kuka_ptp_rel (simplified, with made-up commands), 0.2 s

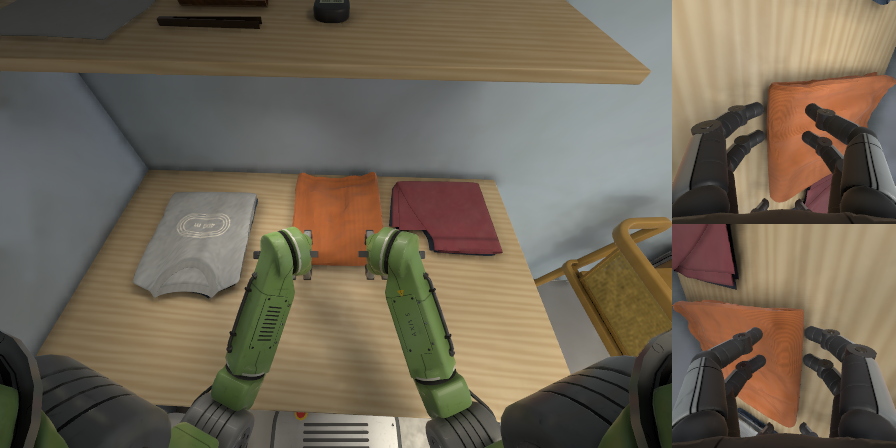R joints -20 -33 51 100 135 111 -19, 467 -102 65, 48 0 -88, -88 0 -48, 46, tips 18 -31 147, 18 31 147, -18 31 147, -18 -31 147. L joints -22 -22 36 109 130 118 -21, 467 87 64, 48 0 -88, 88 0 48, 46, tips 19 31 147, 18 -31 146, -18 -31 146, -18 31 146. Torso joints 655. Base. Head 0 54. Camera 104 0 711, 58 0 -81, 0 -100 0

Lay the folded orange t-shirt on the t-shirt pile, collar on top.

R: PTP_REL {A1 -0.57, A2 -0.41, A3 -2.21, A4 1.15, A5 1.23, A6 -4.05, A7 2.69}
R: GRIP(46.4)
L: PTP_REL {A1 -0.65, A2 -0.77, A3 -2.54, A4 1.54, A5 1.66, A6 -5.19, A7 3.80}
L: GRIP(46.1)
